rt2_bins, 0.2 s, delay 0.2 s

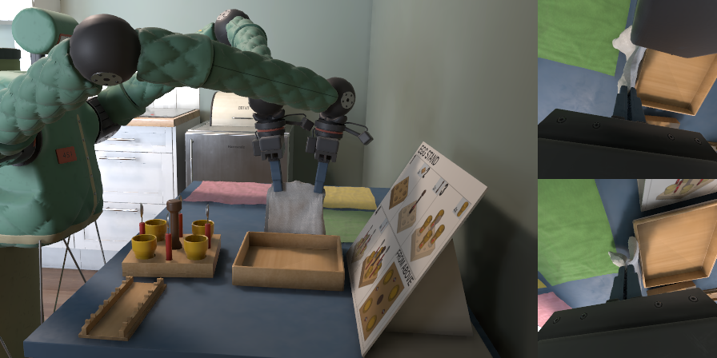R 861 -127 144, -14 -2 -99, 13 -99 0, 2. L 768 -139 144, 14 2 -99, 13 -99 0, 3. Base. Camera 994 -1276 419, -21 95 -22, 98 22 2

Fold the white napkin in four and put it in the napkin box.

0 129 117 128 131 127 128 255 129 117 128 127 125 128 255 128 128 128
